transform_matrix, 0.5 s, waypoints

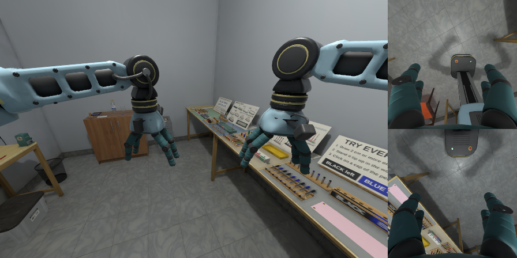R 439 -124 412, 0 0 -100, 0 100 0, 112, tips 19 -66 131, 19 66 131, -19 66 131, -19 -66 131. L 434 192 393, 0 0 -100, 0 -100 0, 112, tips 19 66 131, 19 -66 131, -19 -66 131, -19 66 131. Base. Head 10 23. Camera 144 16 609, 91 17 -39, 18 -98 0
right matrix: -1.000 0.000 -0.002 0.439 0.000 1.000 0.001 -0.124 0.002 0.001 -1.000 0.412; gripper: 0.112; thumb: 0.019 -0.066 0.131; index: 0.019 0.066 0.131; middle: -0.019 0.066 0.131; ring: -0.019 -0.066 0.131
left matrix: 1.000 0.000 -0.002 0.434 0.000 -1.000 0.001 0.192 -0.002 -0.001 -1.000 0.393; gripper: 0.112; thumb: 0.019 0.066 0.131; index: 0.019 -0.066 0.131; middle: -0.019 -0.066 0.131; ring: -0.019 0.066 0.131
base: 0.000 0.000 0.000
head: 0.182 0.394

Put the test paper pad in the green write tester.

right matrix: -1.000 0.001 -0.002 0.439 0.001 1.000 0.000 -0.123 0.002 0.000 -1.000 0.412
left matrix: 1.000 0.001 -0.002 0.434 0.001 -1.000 0.000 0.192 -0.002 0.000 -1.000 0.393
base: 0.043 0.037 -0.038
